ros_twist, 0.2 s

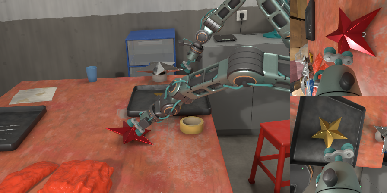R 563 -440 174, 46 -14 -88, 40 -85 34, 40. L 777 17 81, 74 -26 -62, -61 13 -78, 40. Camera 613 1114 639, 10 -93 -36, -99 -8 -7

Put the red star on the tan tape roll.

right_twist: {linear: {x: 0.000, y: 0.000, z: 0.000}, angular: {x: 0.00, y: 0.00, z: 0.00}}
right_gripper: {position: 0.040}
left_twist: {linear: {x: 0.042, y: -0.025, z: -0.029}, angular: {x: -0.02, y: -0.04, z: -0.04}}
left_gripper: {position: 0.000}
